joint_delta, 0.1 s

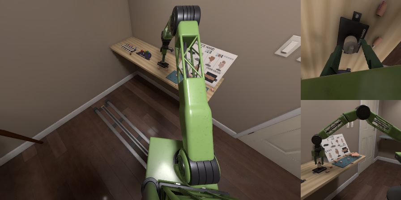R joints -10 57 69 0 54 106, 1045 178 64, 0 0 -100, -100 10 0, 54. Torso joints 574. Base. Camera 12 203 725, 57 7 -82, 12 -99 0

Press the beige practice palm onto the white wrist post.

R502491479503548466500 B500500500
